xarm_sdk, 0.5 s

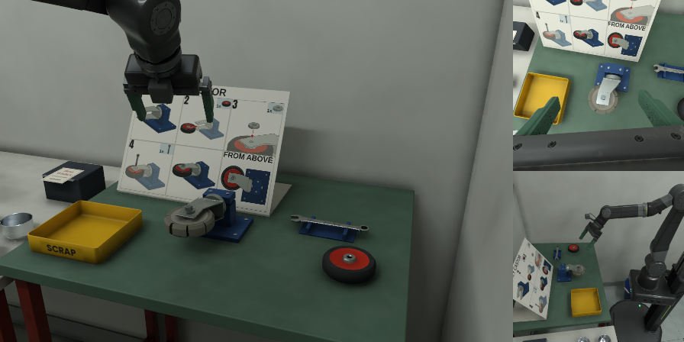R 532 2 297, 51 27 -82, 46 -89 -1, 110. Base. Camera -78 -539 518, 79 48 -38, 52 -85 0
arm.set_servo_cartesian([532.3, 2.0, 297.4, -179.6, -35.2, 27.5])
arm.set_gripper_position(850)
base.move(0.0, 0.0, 0.0)

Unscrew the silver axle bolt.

arm.set_servo_cartesian([532.0, 2.0, 276.4, -179.8, -35.1, 27.7])
base.move(0.0, 0.1, 0.0)
